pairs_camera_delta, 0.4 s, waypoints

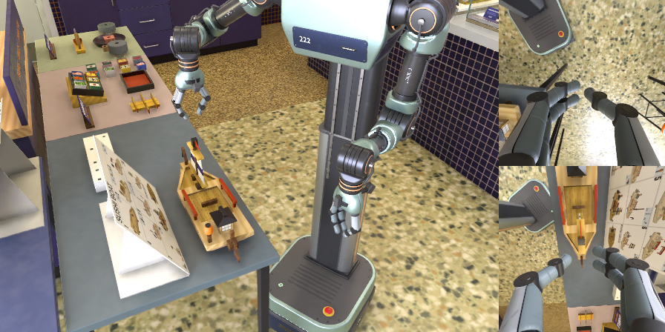R -180 -170 1347, -2 81 59, -90 24 -35, 31, tips 0 -24 145, 12 23 146, -12 24 146. L 255 173 1155, 2 80 59, 46 52 -72, 5, tips 0 12 146, 12 -10 146, -12 -11 146. Base. Camera 1024, -2 -81 -59

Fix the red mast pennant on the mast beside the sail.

done
